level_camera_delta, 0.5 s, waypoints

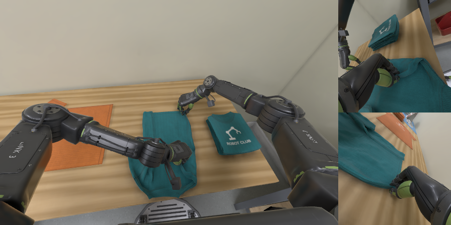R 83 576 481, -6 100 0, -100 -6 -1, 0, tips 15 36 126, 21 52 126, 4 50 126, -13 51 122, -28 53 109. L 52 569 203, 3 100 1, -85 3 -53, 0, tips 15 -37 125, 21 -51 126, 4 -50 126, -13 -49 122, -28 -50 110. Base. Head -5 50. Camera 593, 0 77 64, 100 0 0

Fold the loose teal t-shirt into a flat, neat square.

R498493500500500498499t503528489i498487495m501491496r500496500l500496500 L495492500501501497500t502482495i499512496m501507498r500502500l500501500 B500500500 E499500
